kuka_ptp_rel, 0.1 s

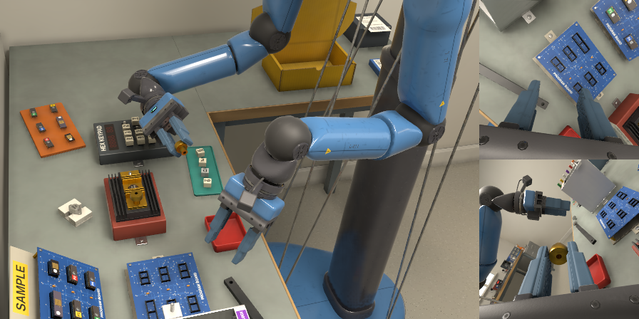R joints -2 5 72 86 -96 121, 416 19 169, -15 99 -5, 71 8 -70, 24. L joints 14 -20 127 0 -80 -154, 395 293 149, 43 11 -89, 59 -78 19, 50. Torso joints 761. Base. Camera 633 949 895, -28 -73 -62, -95 29 8

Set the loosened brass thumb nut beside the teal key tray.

R: PTP_REL {A1 -0.02, A2 -0.06, A3 0.33, A4 -0.23, A5 0.07, A6 0.00}
R: GRIP(12.0)
